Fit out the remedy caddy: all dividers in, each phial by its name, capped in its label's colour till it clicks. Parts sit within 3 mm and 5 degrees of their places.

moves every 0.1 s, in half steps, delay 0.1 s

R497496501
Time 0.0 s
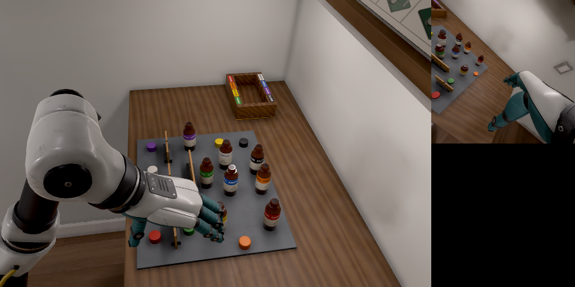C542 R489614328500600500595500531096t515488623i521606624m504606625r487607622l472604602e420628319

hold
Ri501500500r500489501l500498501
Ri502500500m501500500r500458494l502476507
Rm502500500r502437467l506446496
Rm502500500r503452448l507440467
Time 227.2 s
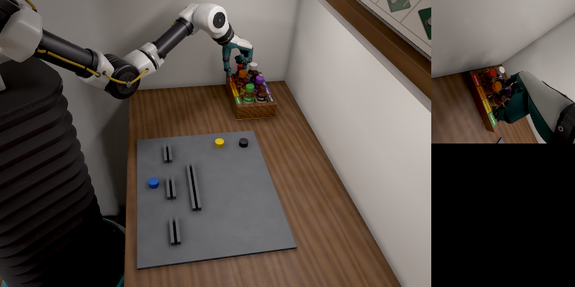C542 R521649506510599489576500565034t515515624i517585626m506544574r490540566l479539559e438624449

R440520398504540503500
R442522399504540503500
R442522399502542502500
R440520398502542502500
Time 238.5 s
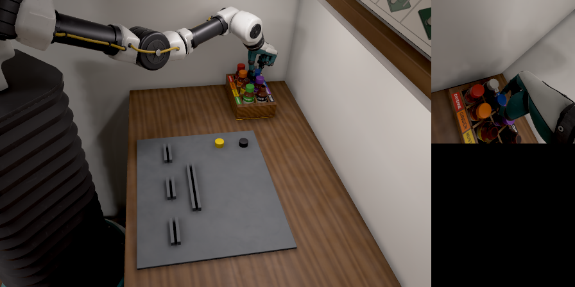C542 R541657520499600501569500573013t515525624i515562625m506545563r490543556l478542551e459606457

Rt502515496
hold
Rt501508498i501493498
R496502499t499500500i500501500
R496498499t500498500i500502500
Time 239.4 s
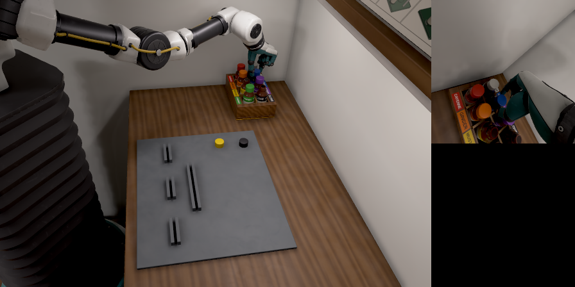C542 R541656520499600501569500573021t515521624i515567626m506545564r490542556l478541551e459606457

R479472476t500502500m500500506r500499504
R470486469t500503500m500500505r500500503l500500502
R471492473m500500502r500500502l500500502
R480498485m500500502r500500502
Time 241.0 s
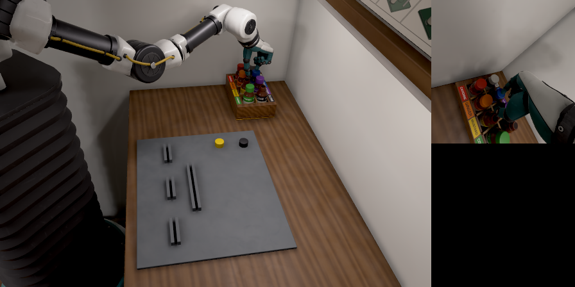C542 R537653515500600499569501572020t515521624i515568624m506544574r490540566l478539559e457612452

R492540493493500508500t500494500i499516502
R490520492497500503500i499519502
R491496490500500500500i499520502
R490480486501504498500i499518501
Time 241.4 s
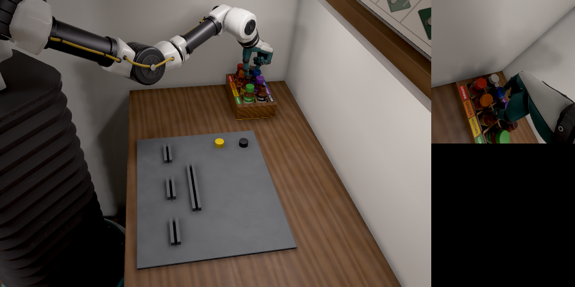C542 R536653514500600500569500573029t515516624i515577625m506544575r490540566l478539559e457613451

R488468479500508500500
R474464453498514499500i501495500
R461474423497520501500i501490500
R453488402499524502500i501490499
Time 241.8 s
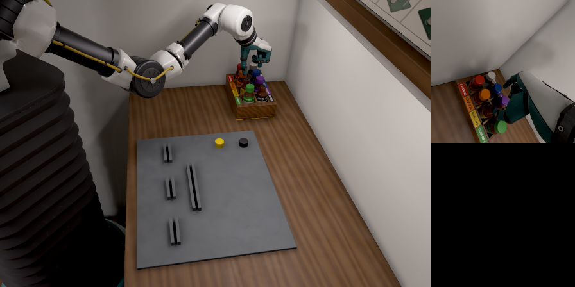C542 R534648508501600500573500568035t515515624i515586626m506544575r490540566l478539559e456619445

R453496395500526500500i500495499
R453502395500526500500
R453504395499526502500
R453506395499526502500
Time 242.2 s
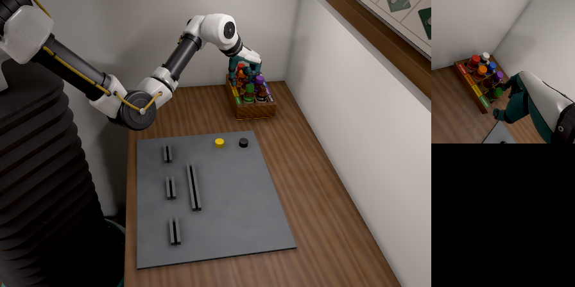C542 R525648488501600500584499554031t515515624i515578625m506544575r490540566l478539559e453629424

R454508398499526502500
R454516398500526500500
R456524401499526502500
R456542407499526502500
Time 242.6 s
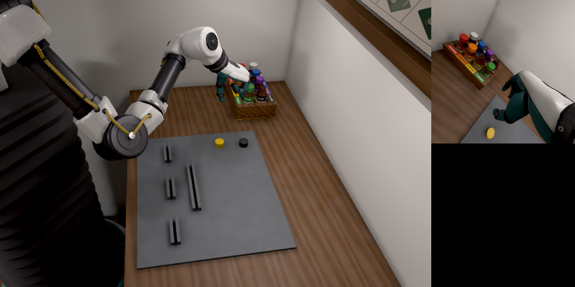C542 R516651468501600500592499538031t515515624i515578625m506544575r490540566l478539559e452629398

R462556420499524502500
R470570439498524499500
R480574459498522499500
R489562482500516500500
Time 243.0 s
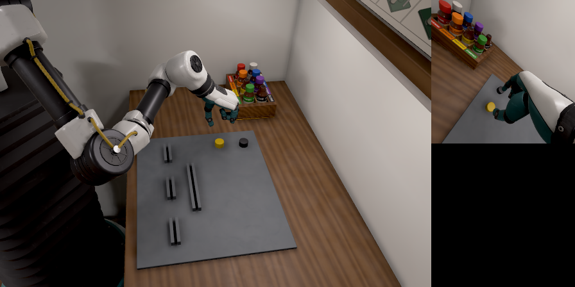C542 R510662453501600500597499522031t515515624i515578625m506544575r490540566l478539559e448623377

R496544494499510502500
R498522499
R499508502
hold
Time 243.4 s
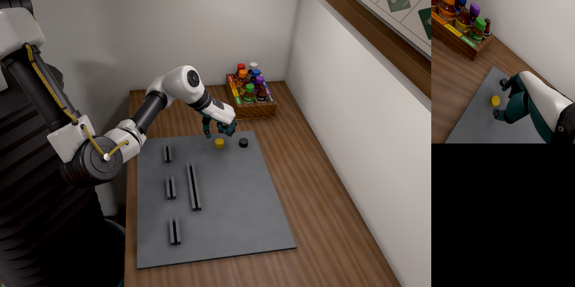C542 R509671451500600500599500516031t515515624i515578625m506544575r490540566l478539559e441629379

hold
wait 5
R499516502t500504500i500495500
R499532502501502498500
R499538502t500504500
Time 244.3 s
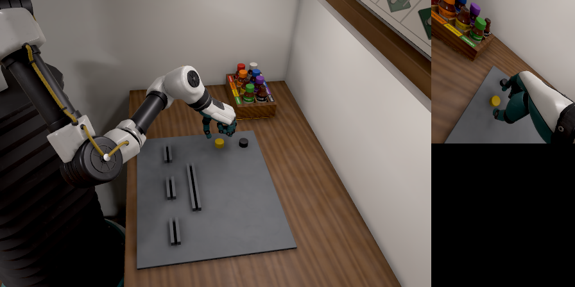C542 R509671451500600500599500516030t515516624i515577625m506544575r490540566l478539559e441630379

R499528504t500504500i500496500
R499514504t500504500i500496500
Rt500504500i500496500
Rt500504500i500496500
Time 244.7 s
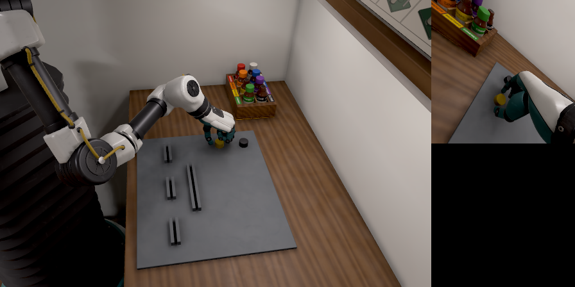C542 R509678451500600500599500515021t515521624i515572625m506544575r490540566l478539559e437633382

Rt500504500i500496500
R497498501t500504500i500496500
Rt500504500i500496500
Rt500504500i500496500
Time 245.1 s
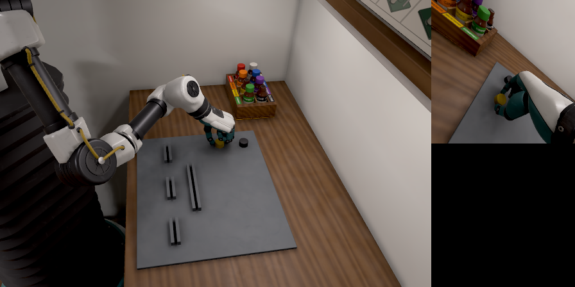C542 R509678451500600500599499515015t516526624i515567625m506544575r490540566l478539559e437633382

Rt500504499i500496499m500500499
Rt500509497i501491497m500500497r500500498l501501498
Rt501514496i502487496r500500497
Rm500500497r500500497l501500497
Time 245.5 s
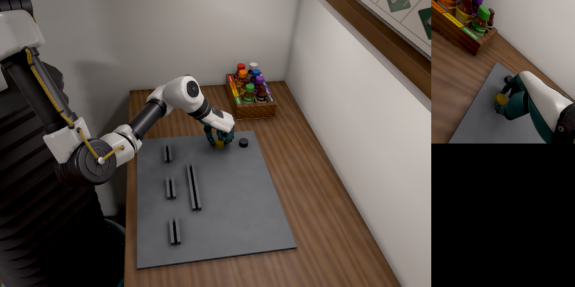C542 R509678451500600500599499515012t515527624i515565625m506544573r490540565l479539558e437633382

R499484502500498500500m500500497r500500497l500500498
R500462500500496500500m500500497r500500497l500500498
R501432504500490500500m500500497r500500497l500500498
R503408510500484500500
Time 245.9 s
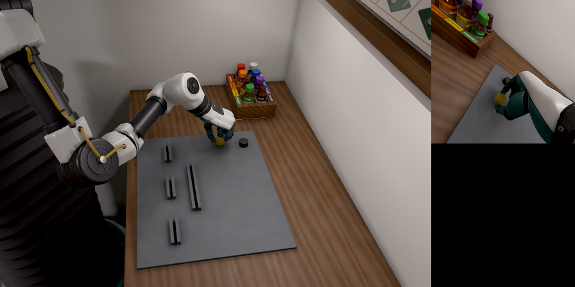C542 R509674451501600500599499517012t515528624i516565625m507544569r490540561l479540555e438632380

R509396529500478500500m500500497r500501497l500501498
R519398551500476500500
R529416577500476500500m500500497r500501498l500501498
R539438598500476500500
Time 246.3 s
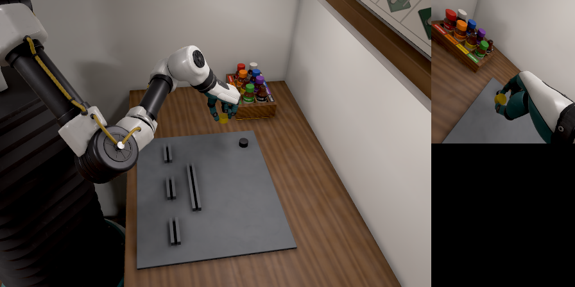C542 R512655457501600501595499531012t515528624i516565625m507544566r490541558l478541553e451621377

R542462612499476502500m500501498r500501499l500501498
R544480614500476500500
R544490614502476501500
R544498612503476499500m500500499r499501499
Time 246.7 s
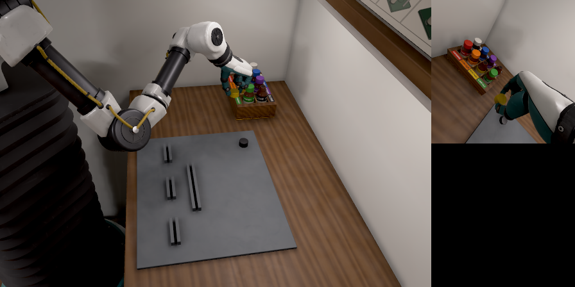C542 R520649479499600501589500546012t515528624i516565625m507545563r490542557l478542551e452630405

R544498608501478498500
R539500602501480498500
R532498587501482498500
R523498563501486496500
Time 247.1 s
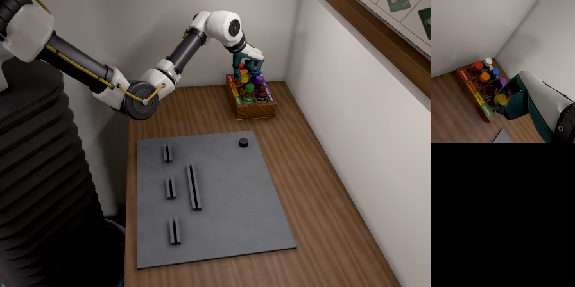C542 R529649500498600501581501559012t515528624i516565625m507545562r490542556l478542551e453627432

R516498535
R506498513501498498500
hold
hold
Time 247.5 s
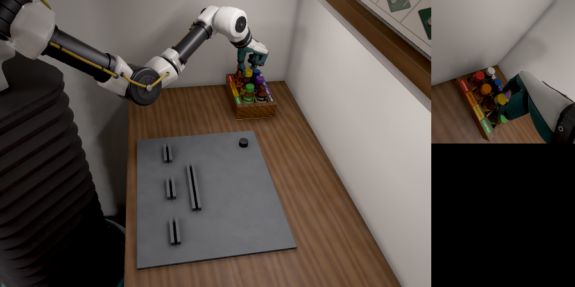C542 R532649507499600501578500563012t515528624i516565625m507545562r490542556l478542551e454622441

hold
hold
R496496499
R495496496
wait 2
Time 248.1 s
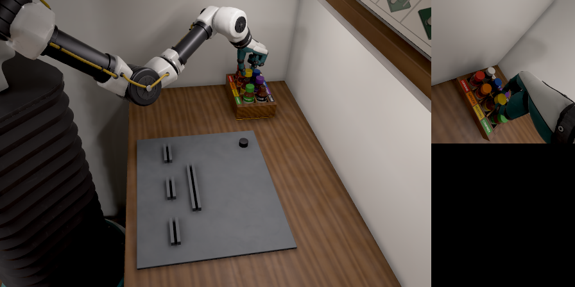C542 R532649506500600501578500563012t515528624i516565625m507545562r490542556l478542551e454623441

hold
R496510499499500496500
R496520499501500492500
R496526501
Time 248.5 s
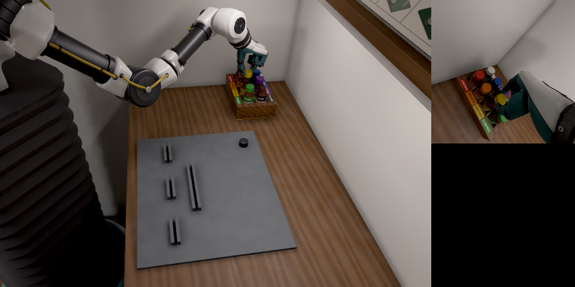C542 R532650506501600501578498563012t515528624i516565625m507545562r490542556l478542551e454623441

R497518501499500496500
R498516499499500497500
R496514499
R496512499
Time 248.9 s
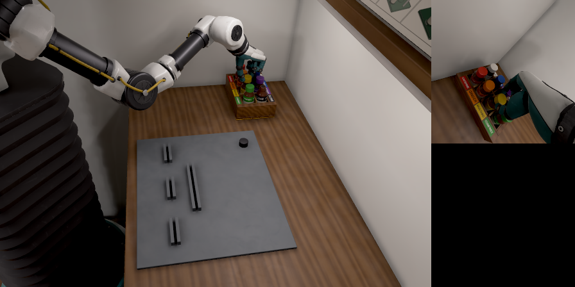C542 R532655506504600501578496563012t515528624i516565625m507545562r490542556l478542551e452625440

R496512499
R498506499
hold
hold
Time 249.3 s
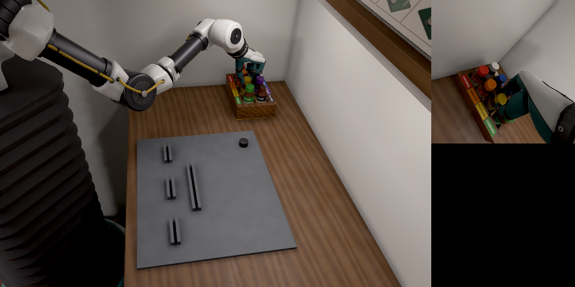C542 R532657506504600501578496563012t515528624i516565625m507545562r490542556l478542551e451626440

R498502499t501510498i501491498
R498500499t500503499i500497499
R498496499t500499500i500501500
R498490499t500497500i500503500
R498476499499500504500t500496500i500504500
R496466499497500508500
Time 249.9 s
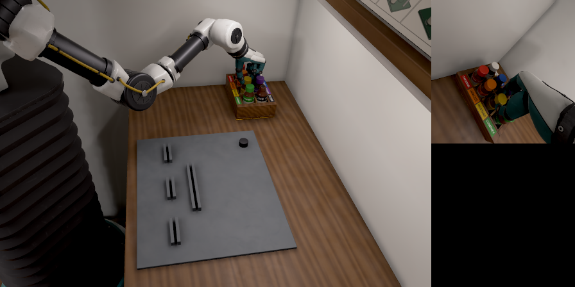C542 R532656506504600501578497563015t515526624i515567625m507545562r490542556l478542551e451626440

R483466488t500497500i500502500m500499503r500499502l500499501
R470480477i500502500m500499507r501497503l501497503
R468490475m500499508r500499506l501498505
R477498482t500499500i500502500m500500506r500499504
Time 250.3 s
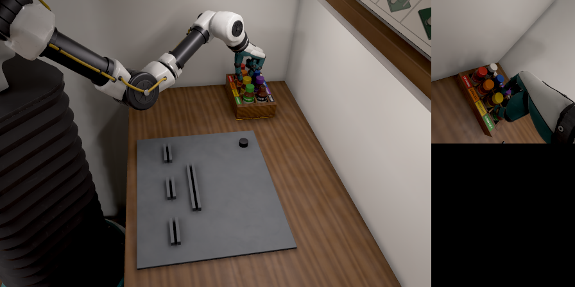C542 R529652504501600500578500563020t515522624i515570625m507544566r490541558l478540552e452625438

R489502490m500500505r500500503l500500502
R495508496r500500502l500500502
R498512499499500502500r500500502
R497516501499500504500r500500502
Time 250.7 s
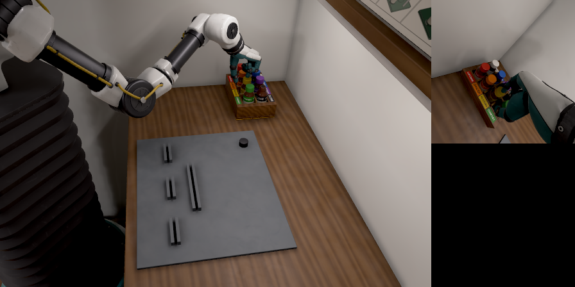C542 R527652502500600500578500563021t515522624i515572625m507543573r490540563l478539556e451628435

R496522501496500505500i500501501r500500502l501500502
R496530499494500506500r500500502
R496538499493500508500
R496544499492500510500i499503502l500500501
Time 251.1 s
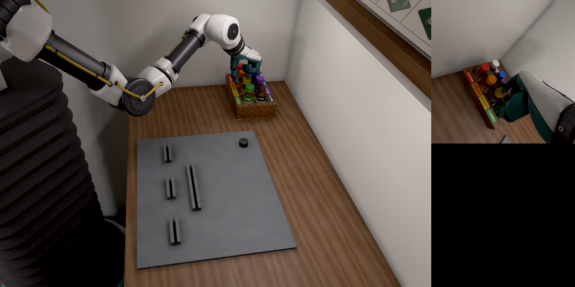C542 R527653502500600500578500563020t515522624i515570624m507543574r490540565l479539559e451627436

R494544498i499505502
hold
Ri500508502
Ri500509502
Ri500510502
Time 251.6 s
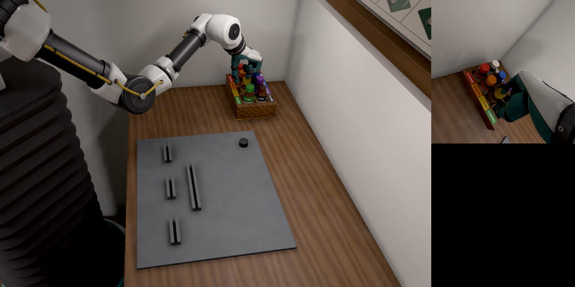C542 R528653502499600500578500563019t515522624i515568624m507543574r490540566l479539560e452626437

R491530495494500506500t500494500i500518502
R489506494497500501500i500520502
R491486490500500500500i499521502
R495472484498500499500i499517500
R498466461i499504499
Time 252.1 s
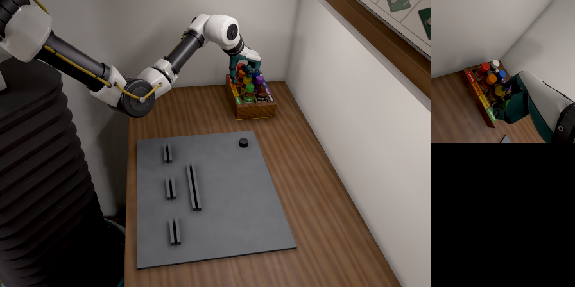C542 R526653501500600501578500563033t515516624i515584626m507543574r490540566l479539560e451628435

R497476429i500492499
R497492398500500500500i500490500
R499502384i500492500
R500512382i500496500
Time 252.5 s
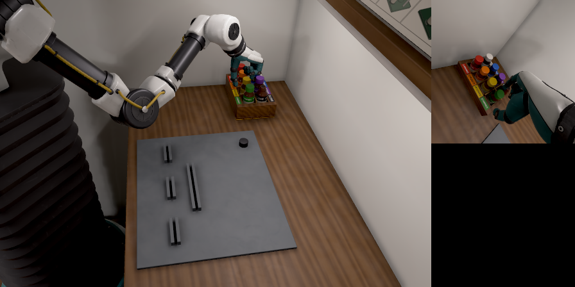C542 R527649489501600500578500563032t515515624i515582625m507543574r490540566l479539560e455628420

R501518384
R499528392
R498542400
R498558417
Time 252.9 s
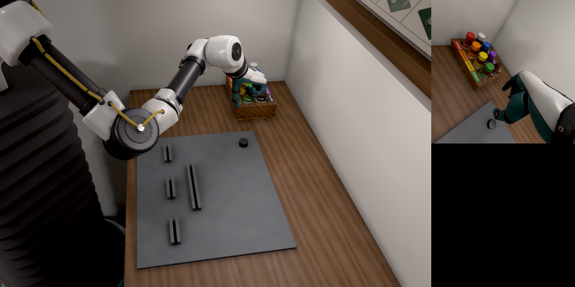C542 R528653466501600500578499563030t515516624i515579625m507543574r490540566l479539560e460618388

R500572439
R500572464
R497558484
R497534497
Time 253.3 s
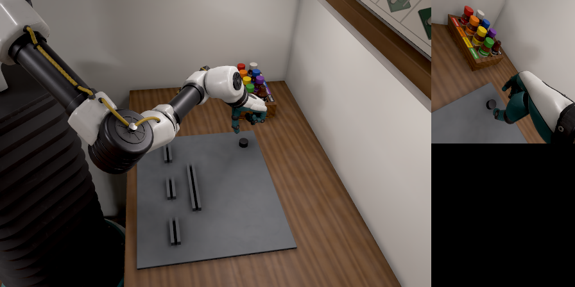C542 R528666453500600500578500563030t515516624i515579625m507543574r490540566l479539560e459610374

R498514499
hold
hold
hold
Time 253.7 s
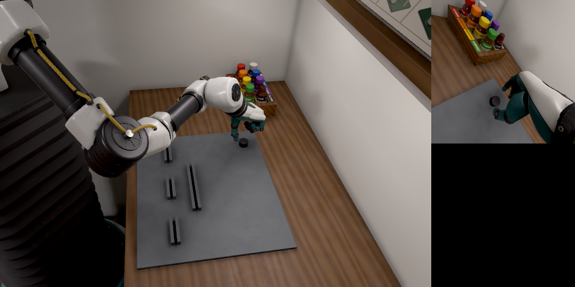C542 R527671452500600500578500563030t515516624i515579625m507543574r490540566l479539560e457614375

R499516502t500504500i500495500
R501534503
R499540502t500504500i500495500
R499530504t500503500i500495500
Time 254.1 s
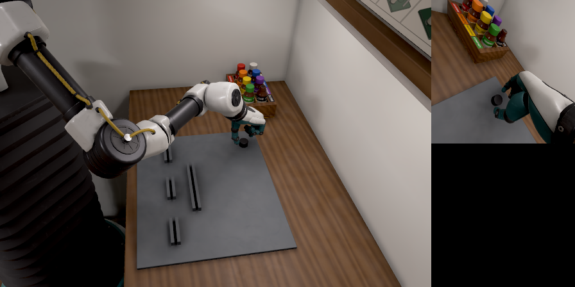C542 R528675452500600500578500563025t515519624i515574625m507543574r490540566l479539560e455617377

R497516501t500503500i500495500
R497504501t500503500i500495500
Rt500503500i500494500
Rt500503500i500494500
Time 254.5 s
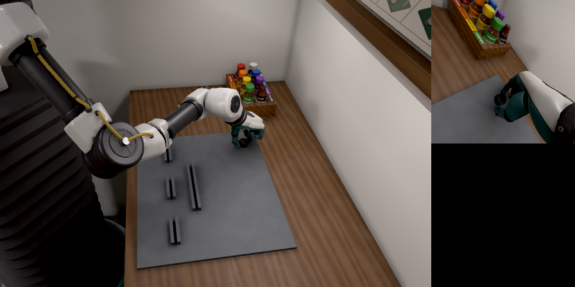C542 R528678452500600500578500563019t515522624i515568626m507543574r490540566l479539560e453621379

Rt500503500i501494500
Rt500498500i501494500
Rt500503500i501496499
Rt501510498i501492497m500500498r500500498l500500498
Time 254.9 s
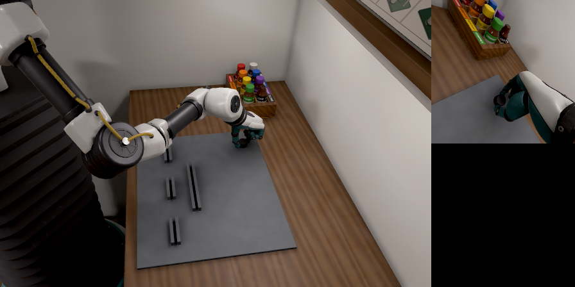C542 R528678452500600500578500563016t515522624i516563626m507543574r490540566l479539560e453621379

Rt501517497i501489496m500500497r500500497l501500497
Ri501488496m500500497r500500497
Ri502486496m500500497r500500497l501501497
Rm500500497r500500497
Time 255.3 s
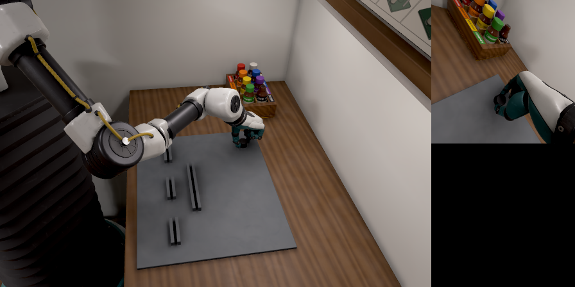C542 R528678452500600500578500563013t516525624i515563625m507544571r490540563l479539557e453621379

Rt501514496m500500497r500500497l500500498
R499498502m500500497r500500497l500500498
hold
Rm500500497r500501498l500501498
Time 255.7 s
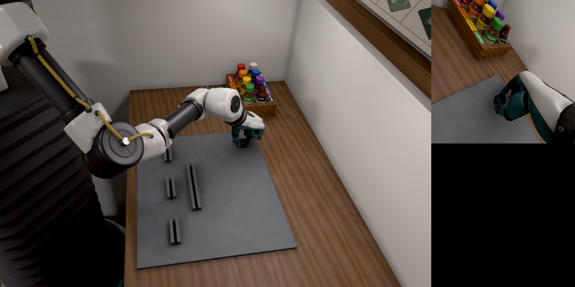C542 R528678452500600500578500563013t516525624i515563626m507544567r490540559l479540554e453621379

hold
Rm500500497r500501498l500501498
hold
R497486503m499501498r499501499l500501499
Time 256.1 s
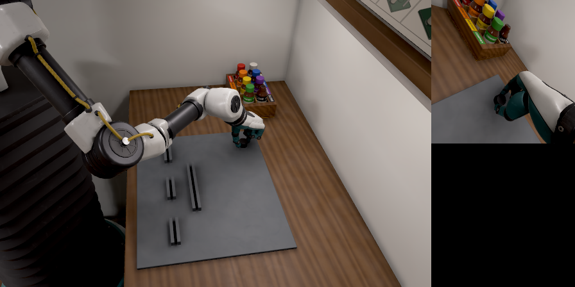C542 R528678453500600500578500563013t516525624i515563626m507544564r490541557l478541551e453621379

R499466504500498500500
R502442511500494500500
R508422526500490500500t500514497r500502499
R516416548500486500500
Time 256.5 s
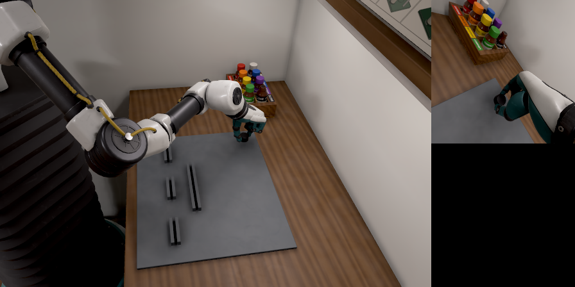C542 R528671454500600500576500565013t516525624i515563626m506545562r490542556l478542551e455617378

R523420569500486500500
R530436586500486500500
R534450598501486498500
R535462603501486498500
